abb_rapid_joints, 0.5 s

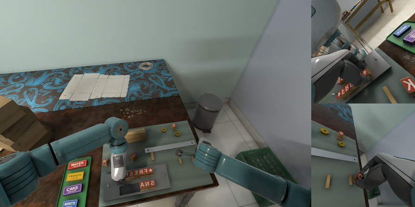R joints 12 38 -47 114 -6 -90 89, 379 -256 796, 0 -1 -100, 79 -62 0, 12, tips 15 27 125, 15 66 126, 6 43 74. L joints 56 14 -82 71 84 -95 -123, 348 86 796, 4 1 -100, 100 0 4, 10, tips 15 -28 124, 16 -62 126, 6 -45 63. Torso joints 363. Base. Camera 129 -14 1421, 69 -12 -72, -18 -98 0
T_ROB_R: MoveAbsJ [12.3,38.0,-47.1,114.4,-6.4,-89.8,89.3], vmax, fine, tool0;
T_ROB_R: g_MoveTo 12.0;
T_ROB_R: Set_thumb [15.2,27.5,124.5];
T_ROB_R: Set_index [15.5,65.9,125.9];
T_ROB_R: Set_middle [5.9,43.1,73.7];
T_ROB_L: MoveAbsJ [56.1,13.9,-82.1,70.8,83.8,-95.4,-123.5], vmax, fine, tool0;
T_ROB_L: g_MoveTo 10.1;
T_ROB_L: Set_thumb [15.2,-28.4,124.2];
T_ROB_L: Set_index [15.6,-62.4,125.6];
T_ROB_L: Set_middle [6.4,-44.6,62.6];
Set_torso [363.1];
Set_base [0.0,0.0,0.0];

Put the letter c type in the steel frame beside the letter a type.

T_ROB_R: MoveAbsJ [12.0,37.9,-47.0,114.0,-6.7,-89.2,89.7], vmax, fine, tool0;
T_ROB_R: g_MoveTo 0.0;
T_ROB_R: Set_thumb [16.1,36.3,122.9];
T_ROB_R: Set_index [16.3,54.2,123.5];
T_ROB_R: Set_middle [5.9,43.1,71.7];
T_ROB_L: MoveAbsJ [56.6,15.1,-81.1,73.3,84.7,-96.2,-121.0], vmax, fine, tool0;
T_ROB_L: g_MoveTo 20.3;
T_ROB_L: Set_thumb [15.2,-22.0,123.6];
T_ROB_L: Set_index [15.6,-71.0,125.4];
T_ROB_L: Set_middle [6.4,-43.6,68.6];
Set_base [-0.2,0.0,0.0];
